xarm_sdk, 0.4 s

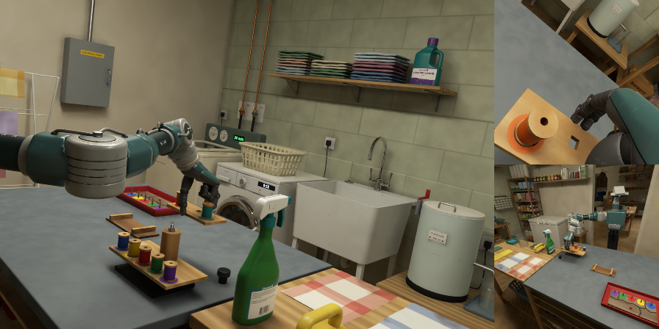R 660 -263 156, 1 -2 -100, 100 -3 1, 65, tips 15 6 125, 24 86 126, 6 86 125, -10 43 56, -22 41 51. Base. Camera -59 -1075 454, 73 67 -15, 68 -72 15
arm.set_servo_cartesian([659.6, -262.5, 155.5, 179.3, 1.3, 88.4])
arm.set_gripper_position(575)
arm.move_thumb(14.8, 5.9, 124.6)
arm.move_index(23.5, 85.9, 125.8)
arm.move_middle(6.4, 85.8, 125.0)
arm.move_ring(-10.0, 43.0, 55.9)
arm.move_little(-21.6, 41.3, 51.1)
base.move(0.0, 0.0, 0.0)

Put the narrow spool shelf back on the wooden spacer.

arm.set_servo_cartesian([589.0, -282.8, 173.7, 179.6, 2.0, 88.4])
arm.set_gripper_position(443)
arm.move_thumb(15.4, 23.2, 124.3)
arm.move_index(22.8, 76.9, 125.7)
arm.move_middle(6.0, 77.6, 123.9)
arm.move_ring(-10.2, 43.3, 55.6)
arm.move_little(-20.8, 40.4, 51.9)
base.move(0.0, 0.1, 0.0)
